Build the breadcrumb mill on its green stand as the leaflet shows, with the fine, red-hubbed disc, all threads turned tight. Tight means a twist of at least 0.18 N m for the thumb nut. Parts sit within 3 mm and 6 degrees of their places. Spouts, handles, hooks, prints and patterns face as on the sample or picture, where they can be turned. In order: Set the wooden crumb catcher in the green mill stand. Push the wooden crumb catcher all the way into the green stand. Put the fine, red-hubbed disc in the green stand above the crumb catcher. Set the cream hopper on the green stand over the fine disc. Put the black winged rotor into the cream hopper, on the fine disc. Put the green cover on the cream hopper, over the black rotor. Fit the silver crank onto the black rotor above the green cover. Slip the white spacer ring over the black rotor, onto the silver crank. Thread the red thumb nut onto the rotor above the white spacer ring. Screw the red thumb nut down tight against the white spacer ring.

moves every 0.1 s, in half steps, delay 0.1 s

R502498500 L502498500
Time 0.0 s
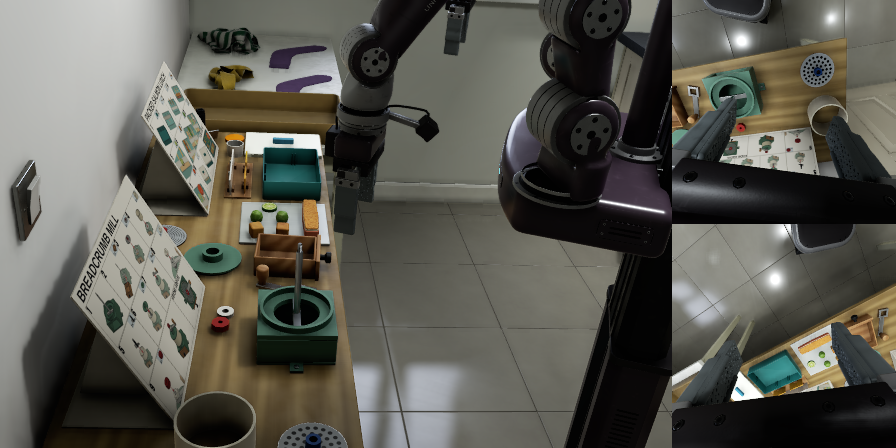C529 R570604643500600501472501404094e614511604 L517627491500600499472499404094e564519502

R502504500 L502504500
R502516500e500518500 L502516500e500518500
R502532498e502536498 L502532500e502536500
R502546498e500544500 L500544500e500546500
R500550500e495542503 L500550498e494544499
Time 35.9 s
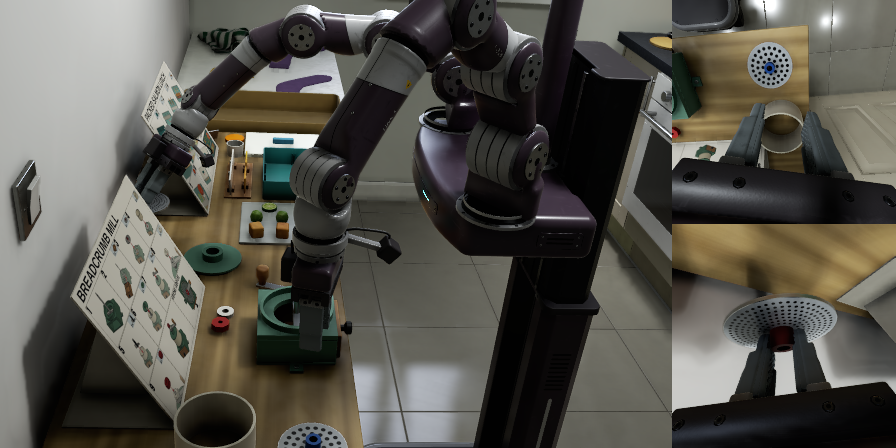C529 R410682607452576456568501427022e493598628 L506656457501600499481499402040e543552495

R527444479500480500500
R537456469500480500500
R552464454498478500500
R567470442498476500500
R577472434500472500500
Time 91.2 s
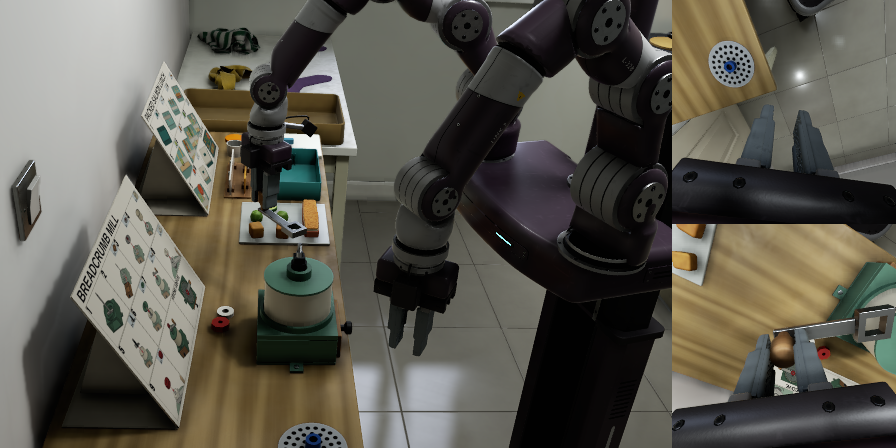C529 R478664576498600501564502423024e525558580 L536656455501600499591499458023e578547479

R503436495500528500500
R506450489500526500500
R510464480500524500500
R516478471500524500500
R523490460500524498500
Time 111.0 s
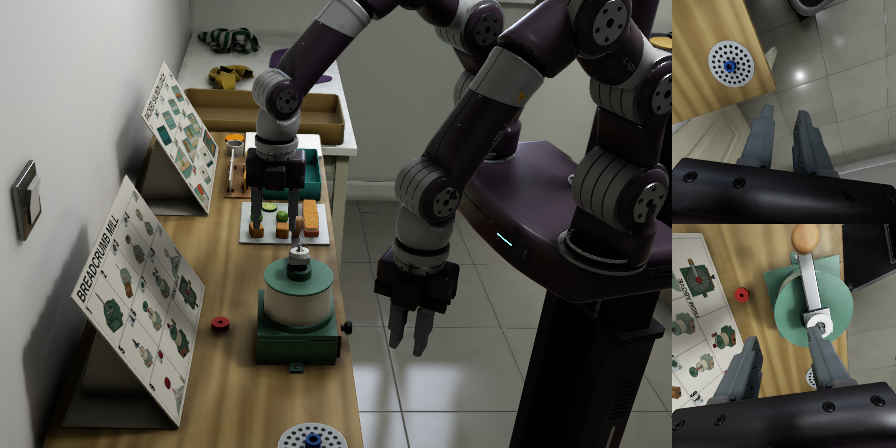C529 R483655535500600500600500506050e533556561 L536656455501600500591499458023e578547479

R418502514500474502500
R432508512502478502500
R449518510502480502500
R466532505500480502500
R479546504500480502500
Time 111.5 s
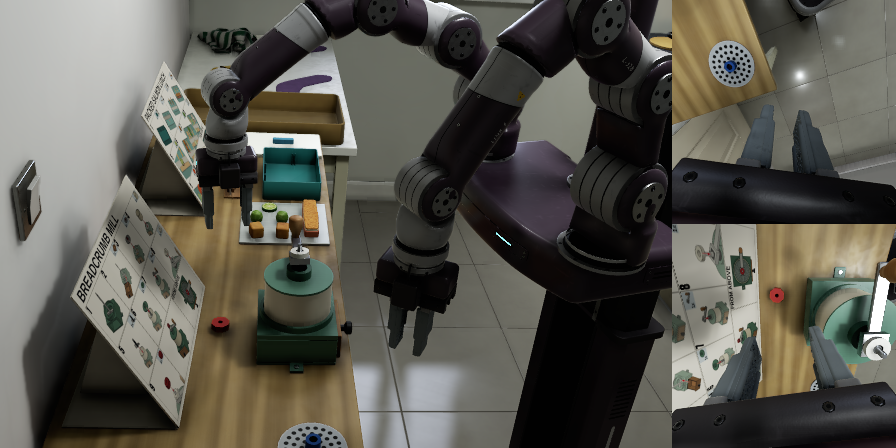C529 R464658538500600501596500528051e521567561 L536656455501600499591499458023e578547479

R489564504500478502500
R498584502500474502500
R502600500500472502500
R504606501500470502500
R504606501500468502500
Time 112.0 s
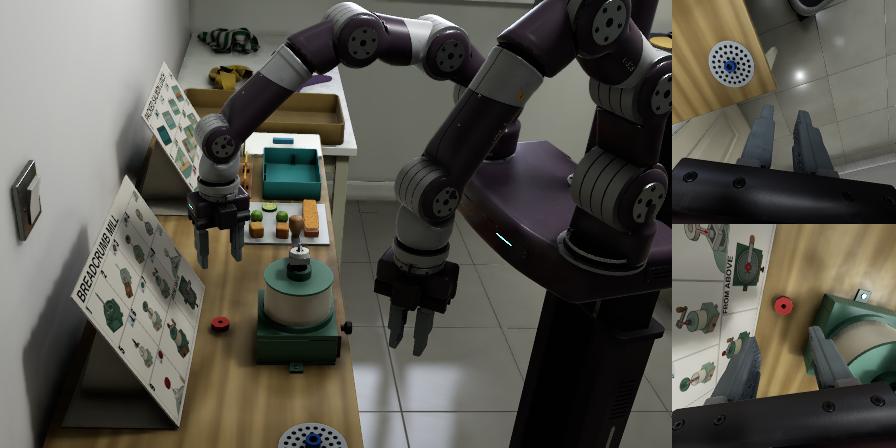C529 R461680538500600501587500550051e514580559 L536656455501600499591499458023e578547479

R502602500500470502500
R502588500500474502500
R504566501500480502500e485548493 Le498504500
R504540501500488502500
hold
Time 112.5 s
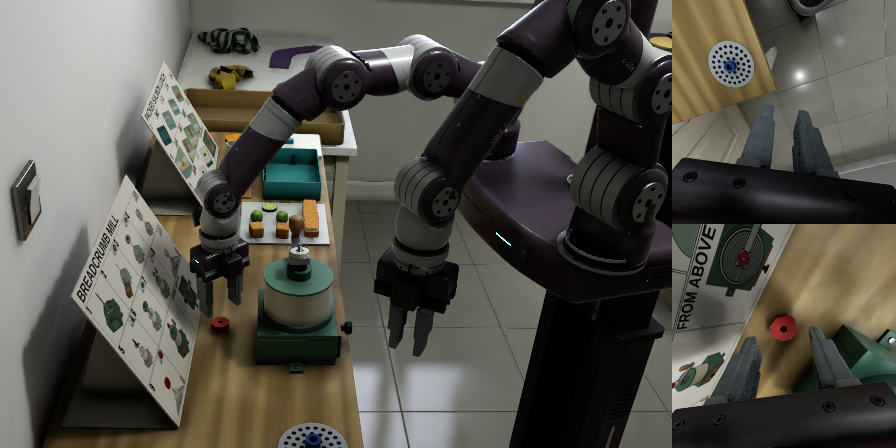C529 R461703538499600501573500569051e509597557 L536656455501600500591499458023e578547479

hold
hold
hold
R500518502498502500495
R498538502
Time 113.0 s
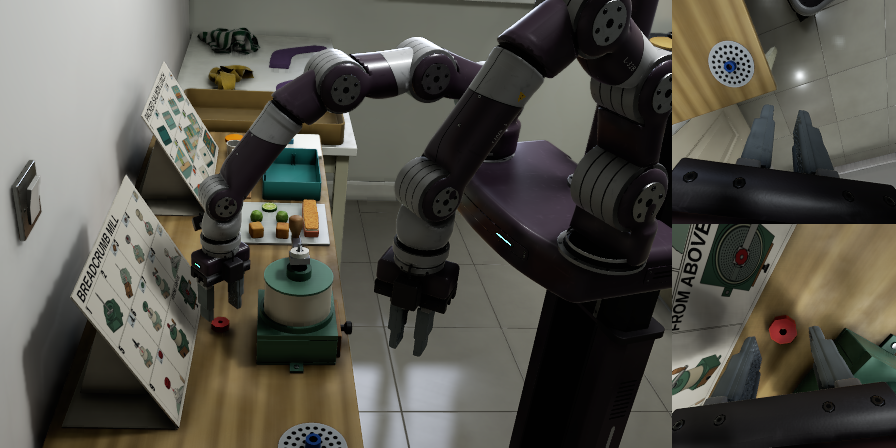C529 R461704538499600501572500569050e509598557 L537656455501600500591499458023e578547479

R500544502498502502500
R500536502
R502520502
hold
hold
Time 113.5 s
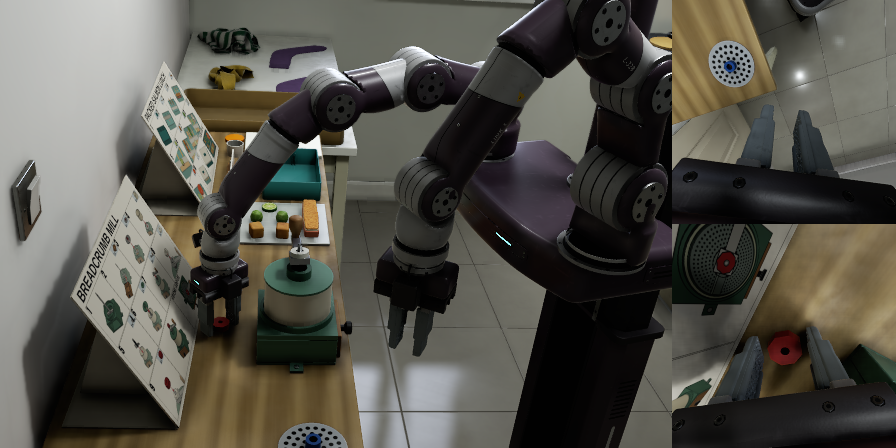C529 R461713538498600500573501568046e507607557 L536656455501600500591499458023e578547479

hold
R502498500500500500460
R502498500500500500460
R502498500500500500470
hold
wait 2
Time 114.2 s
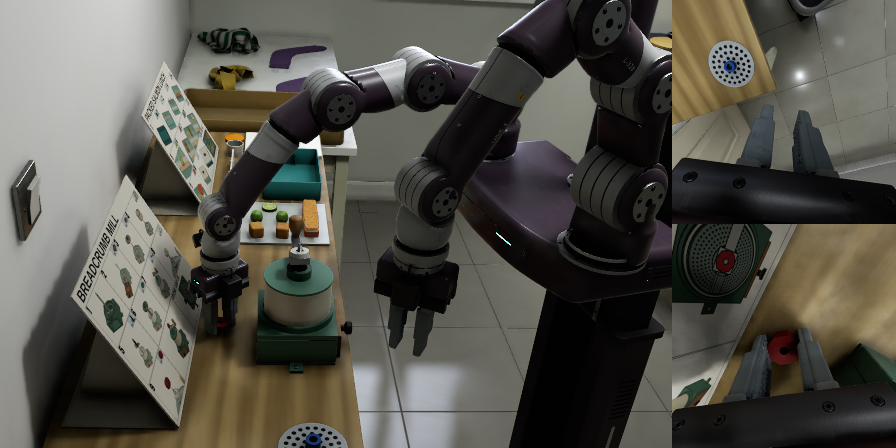C529 R461713538498600500573501568030e507607557 L536656455501600500591499458023e578547479

R502474502500490500500
R502448502500480500500
R502422500500472500500
R504406501500468500500
R504396501500464498500
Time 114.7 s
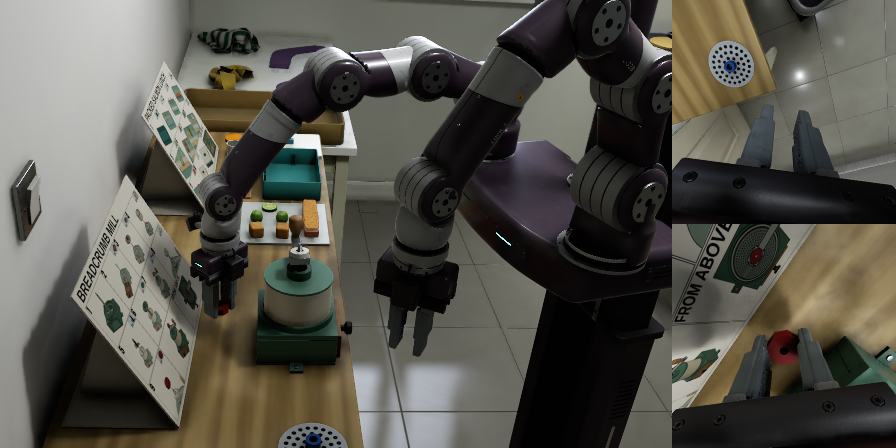C529 R461701538498600499561502579030e508598557 L536656455501600500591499458023e578547479

R502394500500462498500
R502396500500462498500
R502400500500464498500
R506412501500468498500
R514428501500472498500
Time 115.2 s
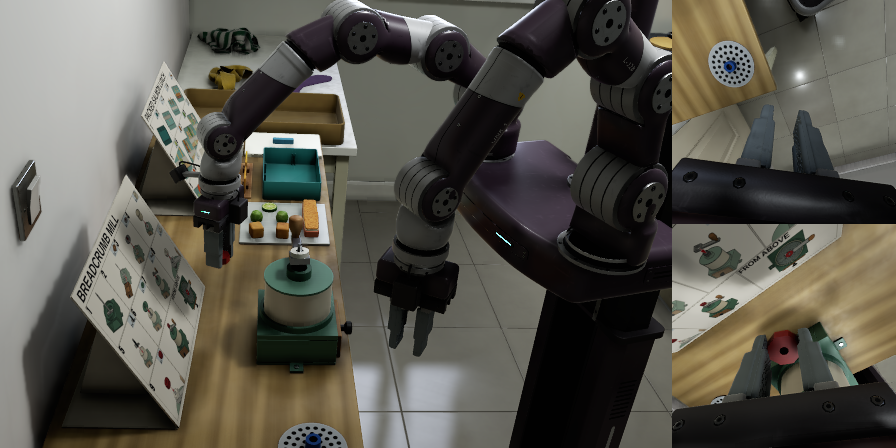C529 R461674538498600499531501595030e514578560 L536656455501600500591499458023e578547479

R527442497500472500500
R542450494500472500500
R558458494500472498500
R571462490500470498500
R584464489500466500500
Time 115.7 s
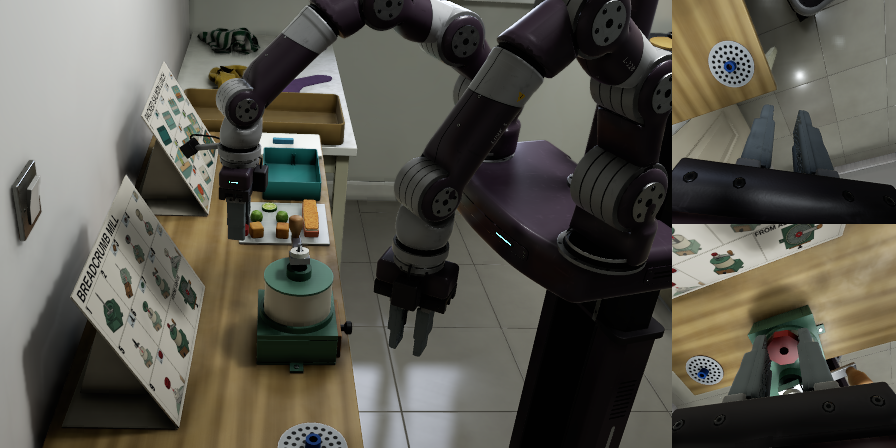C529 R472660537499600499505501600030e523564561 L536656455501600500591499458023e578547479

R592464488500464498500
R588466488500466498500
R576470489500472498500
R557482493500478498500
R533494497500484498500
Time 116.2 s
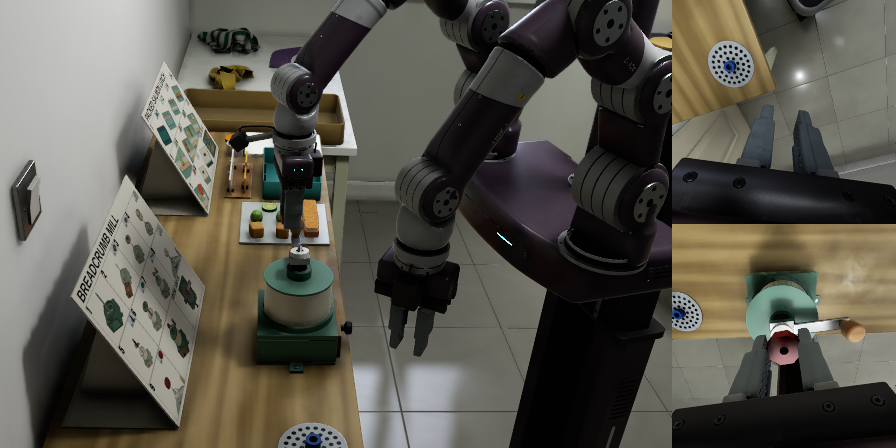C529 R493652533499600499476500597030e538551561 L537656455501600500591499458023e578547479

R517508497500488498500
R510522500500488500500
R506534501498492500500
R504536501498496500500
R502522502
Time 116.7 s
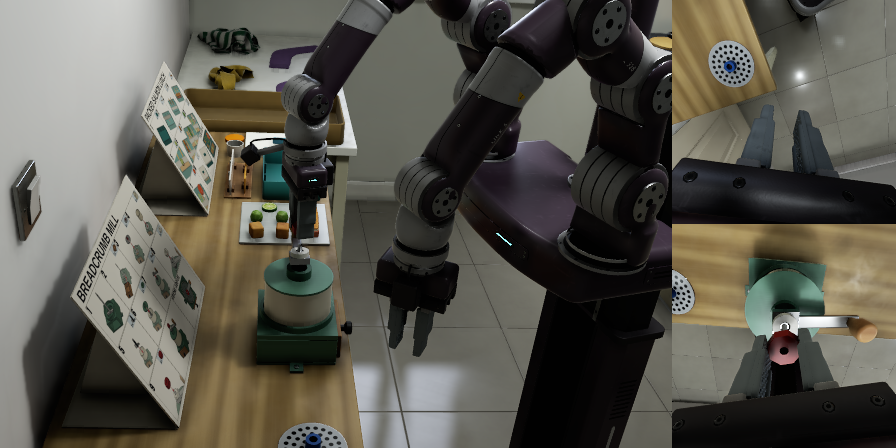C529 R497658532500600499466501594030e539551560 L536656455501600500591499458023e578547479

hold
hold
hold
R500506500
R498516500
R498522502
